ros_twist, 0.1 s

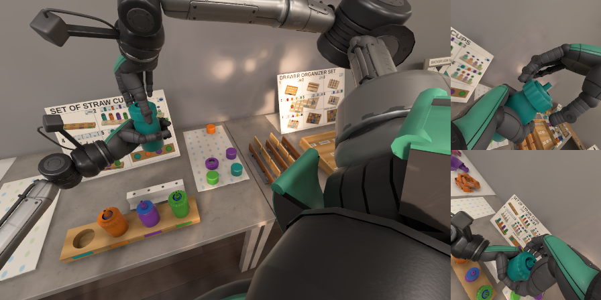R 454 -175 396, -2 3 -100, 100 -7 -2, 66, tips 15 6 124, 22 87 125, 4 87 126, -12 88 122, -28 90 109. L 435 -215 337, -55 -83 -5, -83 55 0, 10, tips 16 -27 122, 21 -58 123, 4 -45 119, -13 -51 120, -28 -65 109. Base. Head -44 42. Camera 66 -59 613, 52 -51 -68, -70 -72 1

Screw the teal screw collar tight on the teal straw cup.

right_twist: {linear: {x: -0.016, y: -0.001, z: -0.001}, angular: {x: 0.07, y: -0.08, z: 1.85}}
right_gripper: {position: 0.066}
right_thumb: {thumb_x: 0.000, thumb_y: 0.000, thumb_z: 0.000}
right_index: {index_x: 0.000, index_y: 0.000, index_z: 0.000}
right_middle: {middle_x: 0.000, middle_y: 0.000, middle_z: 0.000}
right_ring: {ring_x: 0.000, ring_y: 0.000, ring_z: 0.000}
right_little: {little_x: 0.000, little_y: 0.000, little_z: 0.000}
left_twist: {linear: {x: -0.012, y: 0.005, z: 0.004}, angular: {x: -0.01, y: 0.01, z: -0.30}}
left_gripper: {position: 0.000}
left_thumb: {thumb_x: 0.000, thumb_y: 0.000, thumb_z: 0.000}
left_index: {index_x: 0.000, index_y: 0.000, index_z: 0.000}
left_middle: {middle_x: 0.000, middle_y: 0.000, middle_z: 0.000}
left_ring: {ring_x: 0.000, ring_y: 0.000, ring_z: 0.000}
left_little: {little_x: 0.000, little_y: 0.000, little_z: 0.000}
cmd_vel: {linear: {x: 0.000, y: 0.000}, angular: {z: 0.00}}
head: {pan: 0.00, tilt: 0.00}
